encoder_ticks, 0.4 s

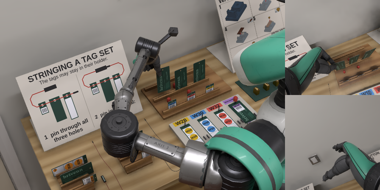R joints 95 83 -41 140 -128 75 -58, 457 -236 1324, 80 49 -34, 59 -75 31, 96, tips 15 -12 123, 21 106 124, 4 106 125, -13 107 122, -28 104 102. L joints 102 26 -89 90 80 -61 58, 555 -52 1006, -19 -28 -94, -96 27 11, 0, tips 15 -40 125, 17 -51 125, 7 -44 67, -10 -40 59, -21 -40 54. Torso joints 237. Camera -266 766 1995, 54 -49 -69, -71 -70 -7
3131,2991,1577,3636,597,2899,1387,96,15,-12,123,21,106,124,4,106,125,-13,107,122,-28,104,102,3209,2347,1037,3068,2959,1357,2707,0,15,-40,125,17,-51,125,7,-44,67,-10,-40,59,-21,-40,54,237

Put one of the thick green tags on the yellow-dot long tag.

3132,2990,1577,3635,597,2900,1386,96,15,-12,123,21,106,124,4,106,125,-13,107,122,-28,104,102,3257,2307,1050,3028,3085,1164,2740,0,16,-49,122,18,-48,123,7,-45,64,-10,-41,58,-21,-41,52,237
